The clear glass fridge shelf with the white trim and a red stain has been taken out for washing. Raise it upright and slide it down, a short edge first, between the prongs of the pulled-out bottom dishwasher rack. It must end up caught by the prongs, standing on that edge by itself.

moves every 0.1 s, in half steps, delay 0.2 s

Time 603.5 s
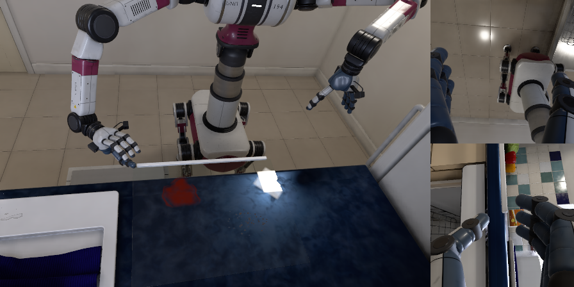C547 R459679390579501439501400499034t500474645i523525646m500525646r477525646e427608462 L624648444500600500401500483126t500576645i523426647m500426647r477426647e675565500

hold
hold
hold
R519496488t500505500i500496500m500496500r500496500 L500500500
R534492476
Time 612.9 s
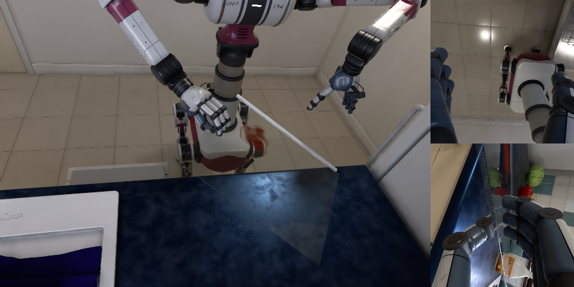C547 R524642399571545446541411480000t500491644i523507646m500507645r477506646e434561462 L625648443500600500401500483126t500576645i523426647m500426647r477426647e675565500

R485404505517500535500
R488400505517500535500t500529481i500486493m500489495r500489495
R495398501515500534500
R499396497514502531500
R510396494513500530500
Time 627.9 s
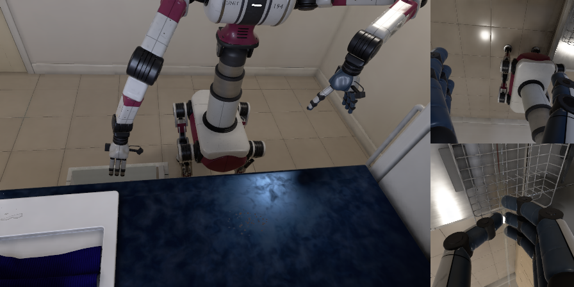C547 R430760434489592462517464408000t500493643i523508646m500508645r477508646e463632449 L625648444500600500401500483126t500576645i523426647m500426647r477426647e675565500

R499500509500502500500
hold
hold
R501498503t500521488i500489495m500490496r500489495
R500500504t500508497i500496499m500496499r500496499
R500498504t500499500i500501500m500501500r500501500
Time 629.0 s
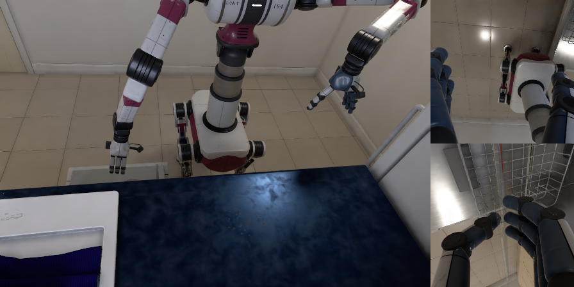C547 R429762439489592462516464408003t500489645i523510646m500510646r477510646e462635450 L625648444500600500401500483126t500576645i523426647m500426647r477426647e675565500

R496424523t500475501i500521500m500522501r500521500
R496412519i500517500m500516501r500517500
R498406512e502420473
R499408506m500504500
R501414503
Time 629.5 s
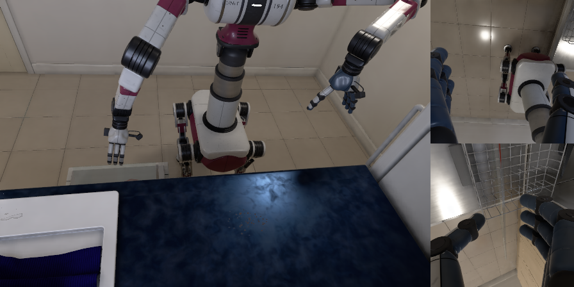C547 R428747444489592462516464408045t500468645i523530647m500531647r477530647e461620444 L625648444500600500401500483126t500576645i523426647m500426647r477426647e675565500

R500424500
R500446500
R500466500
R500484500
hold
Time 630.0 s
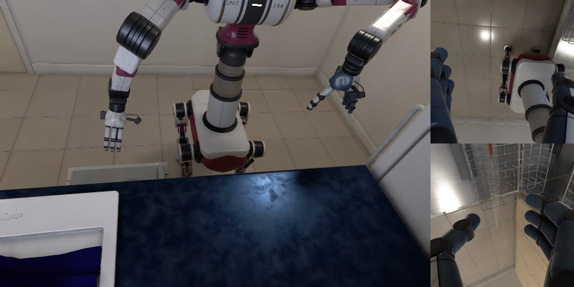C547 R428725445489592462516464408058t500461645i523537646m500537647r477537647e462602440 L625648444500600500401500483126t500576645i523426647m500426647r477426647e675565500

hold
hold
hold
hold
R499502497
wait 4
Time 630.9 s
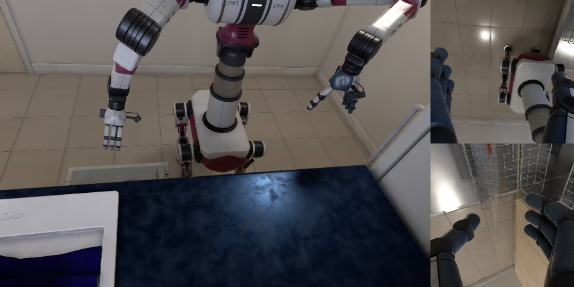C547 R428723445489592462516464408058t500461645i523537646m500537647r477537646e462600440 L625648444500600500401500483126t500576645i523426647m500426647r477426647e675565500

hold
hold
hold
hold
hold
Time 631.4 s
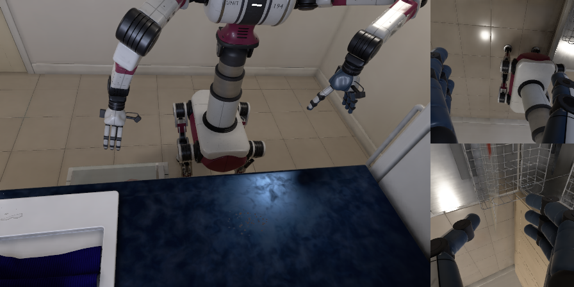C547 R428723445489592462516464408058t500461645i523537646m500537647r477537646e462600440 L625648444500600500401500483126t500576645i523426647m500426647r477426647e675565500

hold
hold
hold
hold
hold
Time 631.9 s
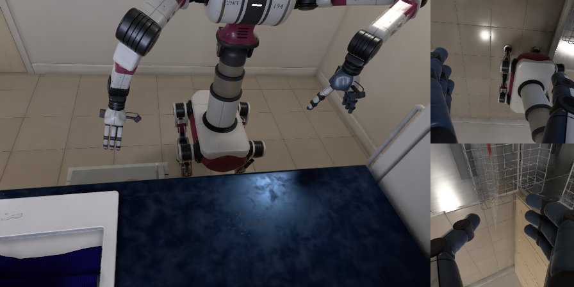C547 R428723445489592462516464408058t500461645i523537646m500537647r477537646e462600440 L625648444500600500401500483126t500576645i523426647m500426647r477426647e675565500

done
